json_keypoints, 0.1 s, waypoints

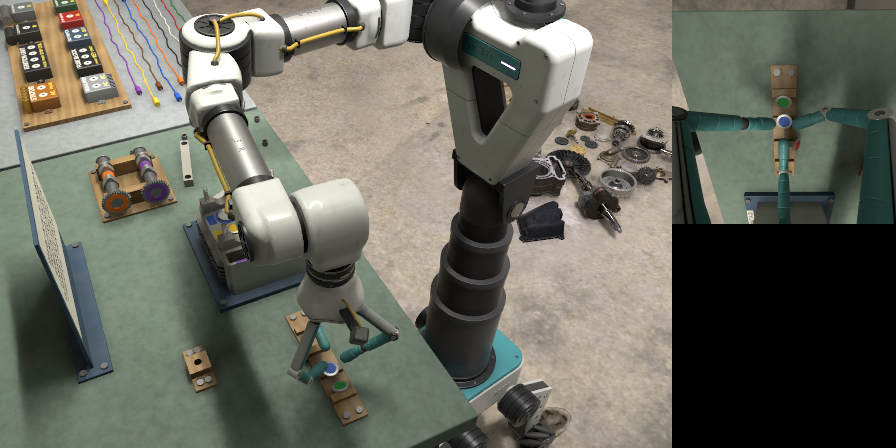R 467 142 21, 0 0 -100, 77 -64 0, 25, tips 0 -19 167, 17 9 167, -16 9 167. Camera 760 571 777, -42 -60 -68, -82 57 0
{"arm": {"points": [466.8, 142.4, 140.9, 449.5, 156.8, 20.9, 484.2, 127.9, 20.9], "thumb": [0.0, -19.1, 167.4], "index": [16.6, 9.4, 167.2], "middle": [-16.3, 9.2, 167.4]}}

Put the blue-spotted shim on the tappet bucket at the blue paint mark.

{"arm": {"points": [466.8, 140.5, 125.8, 448.0, 156.2, 5.8, 485.8, 124.7, 5.8], "thumb": [0.0, -21.0, 167.4], "index": [18.6, 10.4, 167.2], "middle": [-18.3, 11.1, 167.4]}}
